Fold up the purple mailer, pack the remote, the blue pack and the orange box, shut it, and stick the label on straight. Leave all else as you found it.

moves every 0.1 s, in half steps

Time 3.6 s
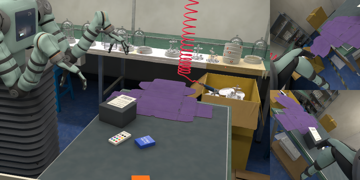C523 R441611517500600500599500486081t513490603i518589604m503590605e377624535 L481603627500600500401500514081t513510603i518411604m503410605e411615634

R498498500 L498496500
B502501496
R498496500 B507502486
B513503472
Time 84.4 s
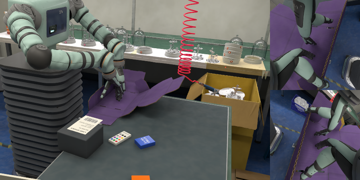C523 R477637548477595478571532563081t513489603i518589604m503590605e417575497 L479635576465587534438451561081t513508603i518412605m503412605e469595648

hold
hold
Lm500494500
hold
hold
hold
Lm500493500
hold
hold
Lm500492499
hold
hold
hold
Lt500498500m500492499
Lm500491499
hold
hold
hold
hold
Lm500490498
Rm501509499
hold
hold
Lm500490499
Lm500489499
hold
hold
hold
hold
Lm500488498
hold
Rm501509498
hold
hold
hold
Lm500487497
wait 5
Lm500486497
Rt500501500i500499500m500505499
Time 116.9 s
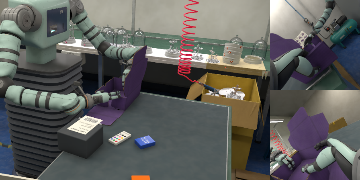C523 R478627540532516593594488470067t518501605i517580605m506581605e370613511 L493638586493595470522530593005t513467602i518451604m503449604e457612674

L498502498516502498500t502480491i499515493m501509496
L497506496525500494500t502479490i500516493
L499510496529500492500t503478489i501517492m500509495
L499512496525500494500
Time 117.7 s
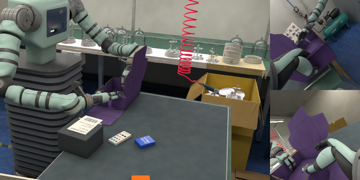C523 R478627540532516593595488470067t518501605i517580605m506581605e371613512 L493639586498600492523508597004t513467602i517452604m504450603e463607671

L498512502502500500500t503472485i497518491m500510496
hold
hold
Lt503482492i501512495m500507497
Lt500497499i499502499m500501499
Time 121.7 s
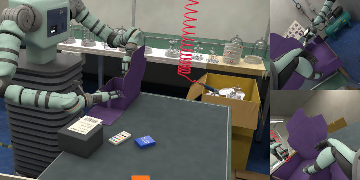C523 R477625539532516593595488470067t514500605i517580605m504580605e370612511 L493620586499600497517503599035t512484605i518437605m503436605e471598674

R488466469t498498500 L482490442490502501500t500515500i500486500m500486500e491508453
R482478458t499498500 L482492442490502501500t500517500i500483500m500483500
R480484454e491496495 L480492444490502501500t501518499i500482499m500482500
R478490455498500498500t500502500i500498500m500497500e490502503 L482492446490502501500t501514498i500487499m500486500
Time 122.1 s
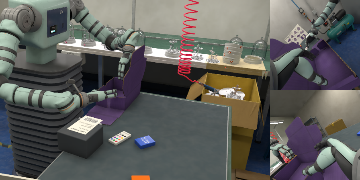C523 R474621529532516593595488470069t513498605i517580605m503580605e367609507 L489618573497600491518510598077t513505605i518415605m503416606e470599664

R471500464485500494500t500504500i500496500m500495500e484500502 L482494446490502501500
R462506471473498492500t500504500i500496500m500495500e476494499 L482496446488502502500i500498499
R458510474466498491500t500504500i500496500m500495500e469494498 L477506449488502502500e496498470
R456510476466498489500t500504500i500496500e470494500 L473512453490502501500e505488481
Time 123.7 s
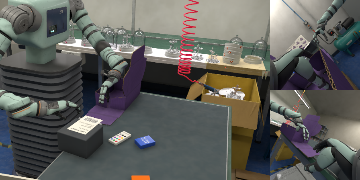C523 R440638502545577545582444512052t513507605i517572606m504572605e342607515 L472637539490593465524537590081t513510603i518414605m503411606e458603642

R489544493468498488500 L536500529
R496548499466498491500 L537498531
R500546498466498491500 L534498544
R504544501468498490500 L525500551
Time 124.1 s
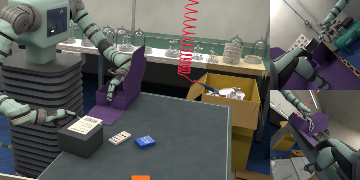C523 R440649501552581526577442527052t513507605i517572606m504572605e343613523 L480637547490593465524537590081t513510603i518414605m503410605e461603647

R518528514479500493500 L513506535498500500500
R529512522 L504510514i500497499
R523498519 L501512504
R514486512500498502500 Lt499504499
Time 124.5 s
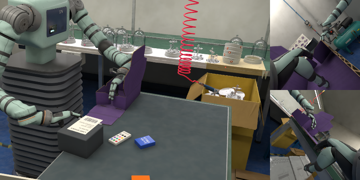C523 R445651504554582521576442531052t513507605i517571606m504572605e347616526 L481637549490593465524537590081t513507604i518412605m503410605e462604650

R510464511500492502500 Lt499505499
R510442511498484502500 L498512502498500500500t499506498
R512434511499482504500i500503499 Lt499506498
R514434512499482506500 Lt499506498
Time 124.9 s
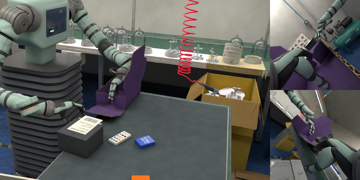C523 R446640506549583526573445539051t513507605i518569605m503571605e346612519 L481637549490593465524536590081t513508604i517412605m503410605e462604650

R517440520497480506500i500504500 Lt500507498
R518446526497480506500i500505500m501502500 Lt500507497
R520450528497480506500i500505500m501503501 Lt500508497
R520454529497480506500i499505500 Lt500508497i501498500
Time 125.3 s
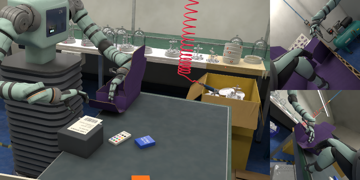C523 R449629511541586530569449552052t513507605i519571605m504572605e349606510 L481637549490593465524536590081t512508603i517412604m503410605e462604650

R523458533497480506500i499505500 Lt501508497
R525464535497480506500
R528466539497480505500i499505500
R530468540495480507500m499500500 L501510504t502507497
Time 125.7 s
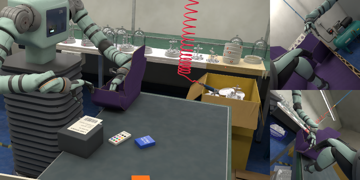C523 R454622519533588533561453564054t513507605i518574606m504574606e356601503 L481637549490593465524536590081t512509603i518410604m503410605e462604650

R543470545495474507500i499503499 Lt502506498i499501501
R556472551495470505500m499499499 Lt503506499
R564482552496482503500i500501499 Lt504504499
R561492548 Lt502503499
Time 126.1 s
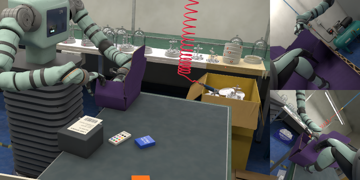C523 R466618529525590535552457574054t513507605i517574605m503573605e372598497 L481637549490593465524536590081t514508603i517412605m503410605e462604650

R537496531i501500500
R509496507 Lt504503500
R487502476500506500500 Lt504502500i501498500
R477506451500510500500 Lt502501500
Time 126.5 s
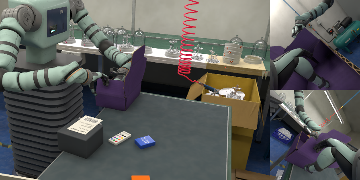C523 R467618527526590534554457572054t513507605i518574605m503573605e375599498 L482637549490593465524536590081t514507604i518412604m503410605e462604650

R474508443500512500500i500500501
R474510443500514500500i500499501 Lt502501500i500499500
R472524447500518498500 Lt502500500
R473538451502524498500i500499500
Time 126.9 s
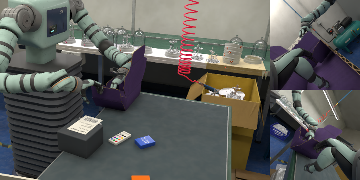C523 R462623515531590531562456565053t513507605i518573606m503572605e366599498 L481637550490593466524536590081t514507603i518410604m503410605e462604650

R473544453502526498500
R476542457502524498500 L496506501t502500500
R487524476500514498500 L493480491t502499500i500501501
R495506495 L492454487498498500500t500492503m500503500
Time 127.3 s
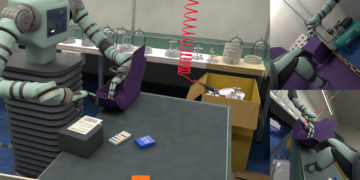C523 R458631507536589528570454555053t513507605i518573606m503572605e359603503 L481635548490593465524536590081t515506603i518411604m503410605e462604650

R498498502500502500500 L499452508510492499500t498492502m500508500
L505464534524486499500t498496501i500501500m500502500
L508478543530482500500t499485500i499510502m500502500
L510490543530482500500t499502499i500501500m500502500
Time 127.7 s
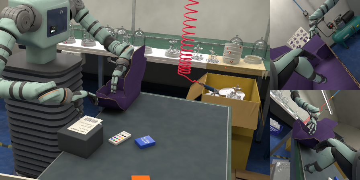C523 R458630507536589528570454554053t513507605i518573606m503573605e359603503 L483629555494598482513519597065t513495606i517420607m503415605e468599654

L510498541532482500500t500501499i500503499m500504500
L511502539532482498500i500501498m500505500
L511504537532484498500i500501499m500505500
L509506537532482500500i500501499m500504500
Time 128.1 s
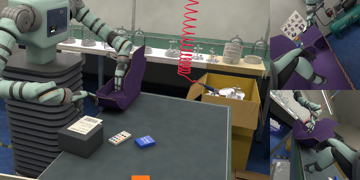C523 R458631507536589528570454554053t513507605i518573606m503572605e359603503 L485630564496600506500494600065t513499605i517422606m503421605e473593656

R498496502 L509508535532482500500t500487500i500506501m500504500
L508512531532484500500t499500500i500501500m500501500
L507518523532482498500t500503500
L502524512528484498500
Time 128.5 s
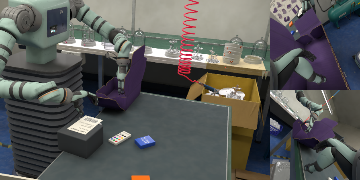C523 R458631507536589528570454554053t513507605i518573606m503572605e359603503 L487634571494596529486470594062t513497605i517423606m503423605e476588653

L499524504518490500500
L499520504
L499518504
L498518502
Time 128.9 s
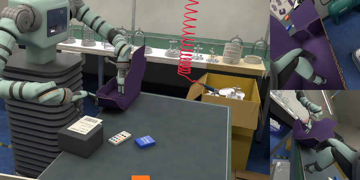C523 R458630507536589528570454554053t513507605i518573606m503572605e359603503 L487638571493594533483466592063t513499605i517424606m503423605e475588650

L499512504
L499512506
Li501497500
Lm500498500
hold
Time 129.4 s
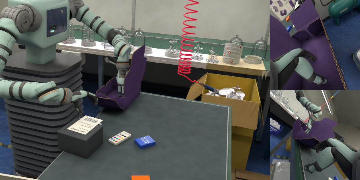C523 R458631507536589528570454554053t513507605i518573606m503572605e359603503 L487638570493595532483467593062t513499605i517425606m503424605e474589650

Li501496499m500497500
R500496502 Li501495499m500497500
R500494502 Li502495499
Lm500496501
Li502494500
hold
R500498502
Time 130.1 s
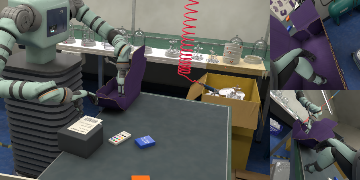C523 R458630507536589528570454554053t513507605i518573606m503572605e359603503 L487638571494595532483467593063t513499605i518424605m504423605e475589650

R508488513500494500500 Li501494500m499496501
R518468530500484500500 Li501493500
R526456543500478500500
R531452546500478500500 Lm499495500
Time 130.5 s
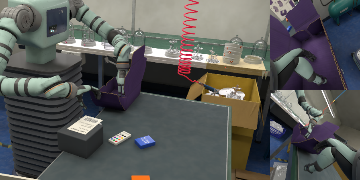C523 R461625513533589531564454561053t513507605i518573606m503572605e364601500 L487638571494595532483467593063t513499605i517424606m504423605e475589650

R533456550498474502500 L499512504i502492499
R532466558495468505500
R531478562496474503500
R527490565m501500501 Li502491498
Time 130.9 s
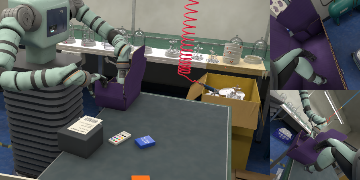C523 R468618525525590535551457574053t513507605i518572606m503572605e376597496 L487638571494595532483467593063t513499605i518424606m503422605e475589650

R524500557500498500500
R522506539498500502500
R522512529496500503500 Lm500496501
R520516526 Li502490499
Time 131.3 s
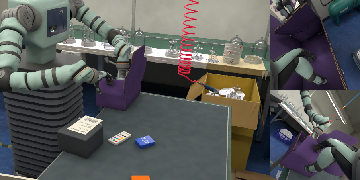C523 R473619535523591534551459576052t513507605i518571605m504572606e382600498 L487638571494595532483467593063t513499605i518424605m503422605e475589650

R515520524498500500500e519518518
R513524524496500503500i500503500e515520518
R509528521
R506532515496500503500m500500499
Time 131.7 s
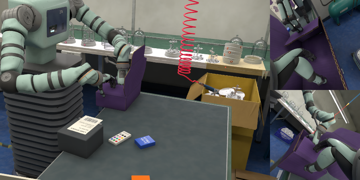C523 R476625540522592532551461576053t513507605i518572605m504572606e385603502 L487638571494595532483467593064t513499605i518424606m503422605e475589650

R505530509491498505500t500503500i500497500m500497500 Li501489498
R507520505482490513500 Lm500497501
R507516505474488516500i500496500m500496501
R505520503470494518500t499503500i500497500m500501500
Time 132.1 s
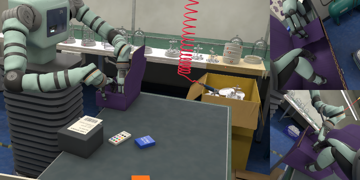C523 R477630541513597521549475583048t513509605i518569605m504570605e391601501 L487638571494595532483467593064t513499605i518424606m503422605e475589650

R502526500476500515500i500495500
R499530494487500508500t500503500i500495500 Li501488498
R501526492491494505500t500503500i500501500
R507518491487484506500t500504500i500502500
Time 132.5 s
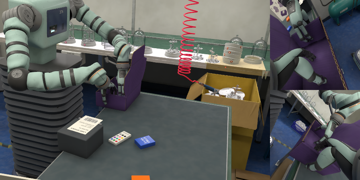C523 R477636540505599509549490587044t513512605i518567605m504571605e395599501 L487638571494595532483468593066t513499605i518420605m503422606e475589650

R509510491487484506500t500504500 Li501493498m500498501
Rt500504500
Rt500505500 Li501498499
R498498498t500505500i500499500 Li501500500
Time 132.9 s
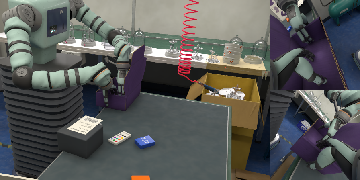C523 R478638539502600503542496590041t513517605i518569605m504572605e398598501 L487638570494595531483468593068t513499605i518415604m503423606e475589650

R497500496504500499500t500505500i499500500 Li500502501
R497500496512500496500t500505500i499500500 Li500503501m500497500
R497498496515500492500t500505500i499500500 Li500505502
R499498496515500492500t500505500i501500500 Li500506502
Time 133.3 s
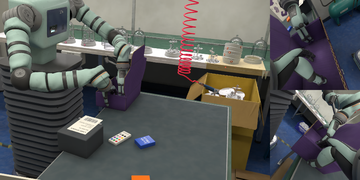C523 R477638538505599510542488590037t513523605i517571605m504573605e396599501 L487638570494595531483468593067t513499605i518415604m503423606e475589651

R499498496515500492500t500504500i501500500m499500500 Li500507502
R497498494515500492500t500505500 Li500508502
R497498494517500494500t500507498i499495500m500497500 Li500509502
R497498496517500494500t502520492i499485499m500491499 Li500510501
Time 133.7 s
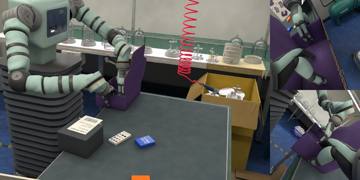C523 R477638537511597523541475588033t513527605i518572605m503574606e393602503 L487638570494595531483468593067t513499605i518417605m503421606e475589651

R498500498511500494500t504531483i499475495m500485497 Li500511501
R500496502505500495500t504531482i499476495m500486497 Li500512501m500499500
R501496506494500501500t504531482i500478494m500489497 Li501512501
R503500510481500509500 Li501512501
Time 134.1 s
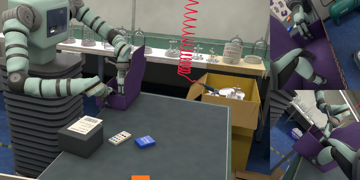C523 R477639536513596526540471587018t513534603i518564605m503566604e392603503 L487638570494595531483468593064t513499605i518423605m503422605e475589651

R503504510474500514500 Lm500499500
R503508510474500514500 Li500497500
R503510508477500511500m501491499 Li499493500
R501512506 Lm501502502
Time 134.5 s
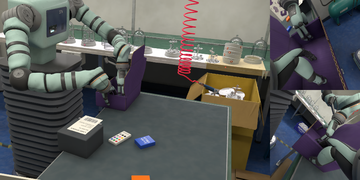C523 R477638537505599509542489590018t513532604i518562604m503564603e396598501 L487638570494595532483468593063t513499605i518427606m503420604e474589650

R501514504493500505500 Li499495499
Li500494499
R501514504496500503500 Li500494499m501504503
hold
